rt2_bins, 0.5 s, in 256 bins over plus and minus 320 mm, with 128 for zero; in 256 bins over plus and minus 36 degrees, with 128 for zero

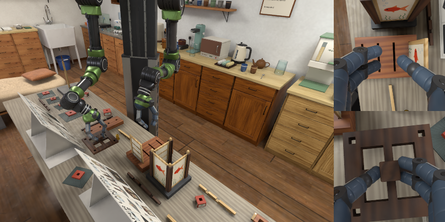R 464 -89 117, 36 40 -84, 77 -64 2, 21, tips 0 -18 145, 12 19 146, -12 19 147. L 459 185 234, 25 29 -92, 68 -73 -5, 21, tips 0 19 146, 12 -18 147, -12 -19 147. Base. Camera 1198 355 795, -84 -10 -54, -14 99 4

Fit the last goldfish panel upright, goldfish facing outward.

0 129 122 138 128 128 118 243 128 128 128 128 128 128 128 128 128 145 114 126 109 160 147 213 128 128 128 128 128 128 128 128 128 128 128 128
